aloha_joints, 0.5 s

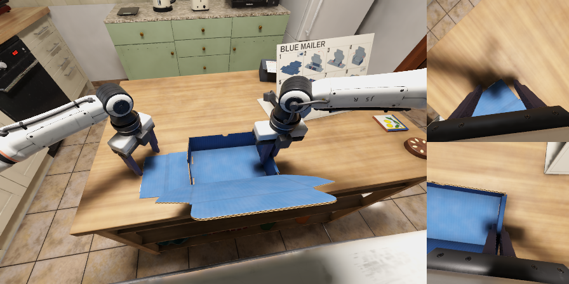R joints 96 51 -112 112 -94 73 63, 417 -231 885, 0 -1 -100, -3 -100 1, 9. L joints 69 34 -79 91 72 -90 -65, 489 169 862, 1 2 -100, 86 -51 0, 90. Torso joints 398. Base. Head -9 52. Camera 144 -11 1360, 62 -9 -78, -15 -99 0
[1.205, 0.596, -1.376, 1.589, 1.252, -1.574, -1.137, 0.71, 1.667, 0.886, -1.951, 1.953, -1.637, 1.269, 1.093, 0.07, 0.398, 0.000, 0.000, 0.000, -0.151, 0.900]

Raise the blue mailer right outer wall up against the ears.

[1.222, 0.584, -1.359, 1.601, 1.276, -1.592, -1.115, 0.70, 1.663, 0.879, -1.951, 1.950, -1.635, 1.264, 1.092, 0.00, 0.398, 0.000, 0.000, 0.000, -0.151, 0.898]
